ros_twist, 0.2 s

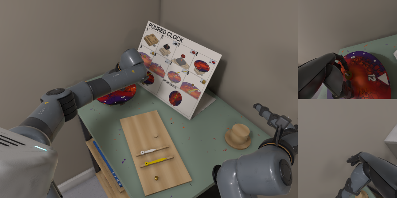R 636 -27 353, 67 73 -16, 70 -68 -21, 96, tips 17 -13 122, 29 106 123, 6 107 125, -18 107 121. L 542 628 53, 0 0 -100, 56 -83 0, 19, tips 17 -22 108, 26 -71 109, 6 -44 75, -13 -40 67. Camera 129 -144 783, 46 57 -68, 77 -63 -1

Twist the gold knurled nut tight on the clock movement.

right_twist: {linear: {x: 0.000, y: -0.001, z: 0.000}, angular: {x: 0.00, y: 0.00, z: 0.00}}
right_gripper: {position: 0.096}
right_thumb: {thumb_x: 0.000, thumb_y: 0.000, thumb_z: 0.000}
right_index: {index_x: 0.000, index_y: 0.000, index_z: 0.000}
right_middle: {middle_x: 0.000, middle_y: 0.000, middle_z: 0.000}
right_ring: {ring_x: 0.000, ring_y: 0.000, ring_z: 0.000}
left_twist: {linear: {x: 0.001, y: -0.001, z: 0.000}, angular: {x: 0.00, y: -0.01, z: -0.03}}
left_gripper: {position: 0.011}
left_thumb: {thumb_x: 0.000, thumb_y: -0.018, thumb_z: 0.000}
left_index: {index_x: -0.006, index_y: 0.017, index_z: 0.000}
left_middle: {middle_x: 0.000, middle_y: 0.000, middle_z: 0.000}
left_ring: {ring_x: 0.000, ring_y: 0.000, ring_z: 0.000}
